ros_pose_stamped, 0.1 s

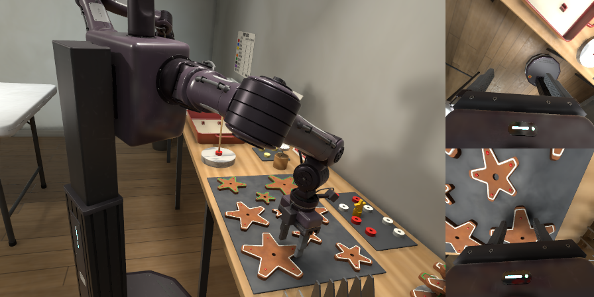R 213 -484 34, -5 2 -100, -32 -95 0, 57. L 384 402 255, 0 0 -100, 5 -100 0, 110. Base. Camera -368 -758 555, 66 64 -40, 72 -68 10
right_pose: {position: {x: 0.2127, y: -0.4836, z: 0.0339}, orientation: {x: -0.986, y: 0.162, z: 0.026, w: 0.004}}
right_gripper: {position: 0.0565}
left_pose: {position: {x: 0.3837, y: 0.4018, z: 0.2553}, orientation: {x: -1.000, y: -0.023, z: 0.001, w: 0.001}}
left_gripper: {position: 0.1100}
base: {forward: 0.0000, left: 0.0000, turn_left: 0.000}

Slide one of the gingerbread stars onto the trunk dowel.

right_pose: {position: {x: 0.2119, y: -0.4854, z: 0.0283}, orientation: {x: -0.986, y: 0.162, z: 0.026, w: 0.004}}
left_pose: {position: {x: 0.3837, y: 0.4016, z: 0.2554}, orientation: {x: -1.000, y: -0.023, z: 0.001, w: 0.001}}
base: {forward: -0.0001, left: -0.0002, turn_left: 0.000}
